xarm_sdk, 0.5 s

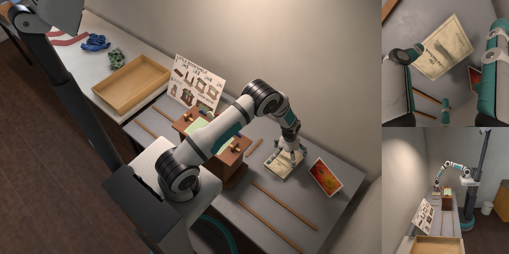R 641 -167 134, 9 -13 -99, -12 -99 11, 137, tips 0 -77 147, 111 -36 131, 45 62 147, -45 62 147, -113 -37 129. Base. Camera -162 -362 1365, 40 46 -79, 67 -73 -9
arm.set_servo_cartesian([641.3, -167.3, 134.5, 173.4, -6.2, -6.3])
arm.set_gripper_position(738)
arm.move_thumb(0.0, -77.3, 146.6)
arm.move_index(111.4, -36.0, 130.6)
arm.move_middle(44.6, 62.0, 146.9)
arm.move_ring(-44.5, 61.9, 146.9)
arm.move_little(-112.7, -36.7, 129.3)
base.move(0.0, 0.0, 0.0)

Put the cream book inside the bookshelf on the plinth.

arm.set_servo_cartesian([659.2, -160.6, 94.6, 173.4, -0.3, -4.7])
arm.set_gripper_position(850)
arm.move_thumb(0.0, -88.6, 146.6)
arm.move_index(112.8, -36.6, 128.9)
arm.move_middle(52.8, 71.8, 146.9)
arm.move_ring(-52.8, 72.0, 146.9)
arm.move_little(-112.7, -36.6, 129.4)
base.move(0.0, 0.1, 0.0)
